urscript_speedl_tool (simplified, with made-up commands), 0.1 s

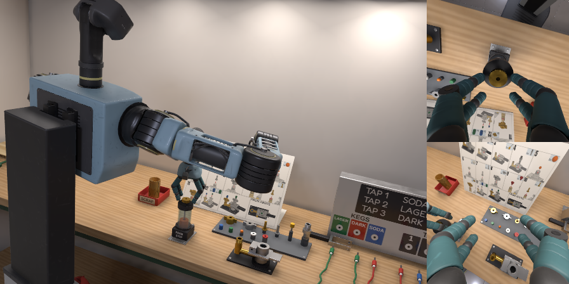R 193 595 1409, -5 77 64, 100 0 7, 72, tips 19 -44 131, 19 44 131, -19 44 131, -19 -44 131. L -17 715 1446, 0 100 0, -98 0 18, 40, tips 18 28 131, 19 -29 131, -19 -28 131, -19 28 131. Base. Camera 1730, 4 33 94, 99 -11 0

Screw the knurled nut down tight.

right: speedl(in_tool([0.000, 0.000, 0.000, 0.00, 0.00, 0.00]), a=5)
right: rq_move(91)
right: set_thumb([0.000, 0.000, 0.000])
right: set_index([0.000, 0.000, 0.000])
right: set_middle([0.000, 0.000, 0.000])
right: set_ring([0.000, 0.000, 0.000])
left: speedl(in_tool([0.005, 0.044, -0.003, -0.01, -0.01, -2.05]), a=5)
left: rq_move(163)
left: set_thumb([0.000, 0.000, 0.000])
left: set_index([0.000, 0.000, 0.000])
left: set_middle([0.000, 0.000, 0.000])
left: set_ring([0.000, 0.000, 0.000])
set_base([0.000, 0.000, 0.00])
